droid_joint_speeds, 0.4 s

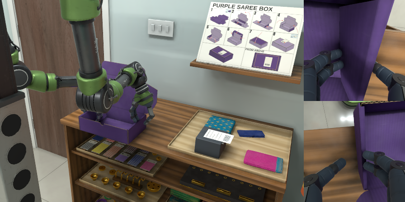R joints -10 3 90 -33 -97 -84, 478 -198 87, 0 11 -99, -1 99 11, 31, tips 0 -24 145, 12 24 146, -12 24 146. L joints -30 7 76 -36 -96 -56, 471 78 33, 14 -3 -99, -1 100 -3, 38, tips 0 27 145, 12 -31 146, -12 -27 146. Torso joints 726. Base. Camera -563 -772 715, 82 41 -41, 46 -89 3

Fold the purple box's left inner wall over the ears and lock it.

[0.00, 0.00, 0.00, 0.00, 0.00, 0.00, 0.73, 0.000, 0.000, 0.000, 0.000, 0.000, 0.000, 0.000, 0.000, 0.000, 0.01, 0.00, -0.03, -0.01, 0.03, 0.00, 0.81, 0.000, -0.011, -0.002, 0.000, 0.010, -0.002, 0.000, 0.013, -0.003, 0.000, 0.000, 0.000, 0.000]
